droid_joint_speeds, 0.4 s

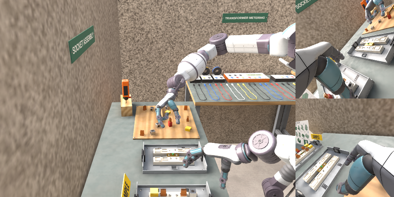R joints 98 49 -103 99 114 -22 21, 689 -49 950, -32 64 -70, 92 38 -8, 41, tips 22 16 153, 21 99 154, 8 55 93. L joints 62 89 -70 131 25 -26 50, 557 345 971, 31 -4 -95, -84 45 -30, 119, tips 21 14 152, 30 -130 154, 6 -130 154. Torso joints 514. Base. Camera 698 1068 1592, 9 -91 -41, -100 -9 -1

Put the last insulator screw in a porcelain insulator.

[0.28, 0.19, -0.24, 0.02, -0.42, -0.15, 0.07, 0.84, -0.001, 0.027, 0.000, 0.003, -0.033, 0.000, 0.000, 0.000, 0.000, -0.01, -0.01, -0.01, -0.01, 0.00, 0.00, 0.00, 0.00, 0.000, 0.000, 0.000, 0.000, 0.000, 0.000, 0.000, 0.000, 0.000, 0.003, 0.000, 0.000, 0.000]
